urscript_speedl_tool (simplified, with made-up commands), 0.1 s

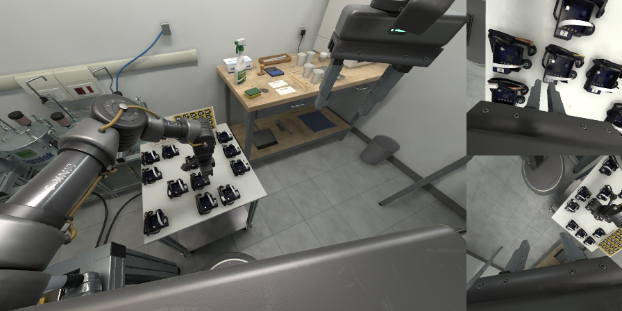R 189 155 239, 0 100 0, -96 0 27, 62. L -133 652 393, -8 100 -3, -38 0 92, 14. Base. Head -9 51. Camera 1463, 0 78 63, 100 0 0

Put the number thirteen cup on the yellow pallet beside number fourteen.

right: speedl(in_tool([0.000, 0.000, 0.000, 0.00, 0.00, 0.00]), a=5)
right: rq_move(112)
left: speedl(in_tool([0.093, 0.005, 0.034, 0.00, 0.00, 0.00]), a=5)
left: rq_move(222)
set_base([0.000, 0.000, 0.00])
set_head([0.00, 0.00])
